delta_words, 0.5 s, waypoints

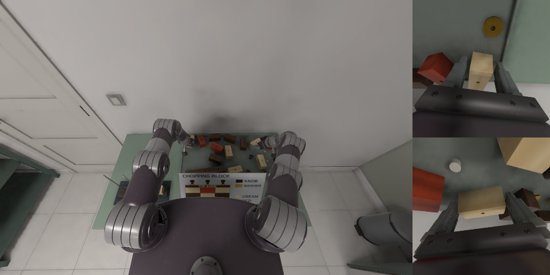R 368 899 581, -27 85 44, -85 0 -52, 94. L -125 902 582, 8 93 35, -98 0 22, 56. Base. Head 0 54. Camera 940, 0 81 58, 100 0 0

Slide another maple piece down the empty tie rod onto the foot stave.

R down 2 tipaway 0 close 40 L down 1 tipaway 1 close 40 B500500500 E501500
